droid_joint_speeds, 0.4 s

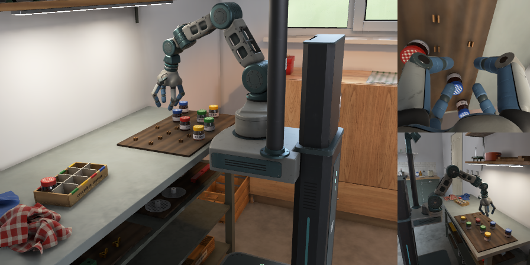R joints 78 -71 26 97 3 44 29, 555 -236 124, 22 -7 -97, 76 -61 22, 57, tips 0 -38 158, 38 0 158, 0 38 157, -38 0 157. Torso joints 572. Base. Camera -393 1319 592, 43 -84 -32, -90 -44 -3

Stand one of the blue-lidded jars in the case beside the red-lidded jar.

[-0.32, 0.81, 0.51, -0.77, -0.11, 0.76, -0.41, 0.65, 0.000, 0.000, 0.000, 0.000, 0.000, 0.000, 0.000, 0.000, 0.000, 0.000, 0.000, 0.000, 0.000, 0.000, 0.000, 0.000]
